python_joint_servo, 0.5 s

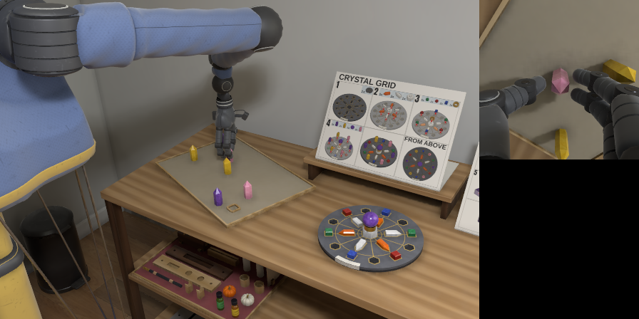R joints 81 12 -113 77 -65 -3 -49, 796 24 58, -1 -1 -100, -90 -43 1, 36, tips 0 -30 177, 15 28 178, -15 28 178. Torso joints 901. Base. Camera -411 -1238 981, 62 62 -48, 68 -73 -7
arm.servo_j([1.417, 0.203, -1.967, 1.344, -1.130, -0.058, -0.856])
arm.gripper.move(0.036)
arm.move_thumb(0.000, -0.030, 0.177)
arm.move_index(0.015, 0.028, 0.178)
arm.move_middle(-0.015, 0.028, 0.178)
torso.move(0.901)
base.move(0.000, 0.000, 0.000)

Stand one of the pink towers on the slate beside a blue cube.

arm.servo_j([1.416, 0.204, -1.967, 1.345, -1.128, -0.060, -0.855])
arm.gripper.move(0.024)
arm.move_thumb(0.000, -0.023, 0.177)
arm.move_index(0.015, 0.020, 0.178)
arm.move_middle(-0.015, 0.022, 0.178)
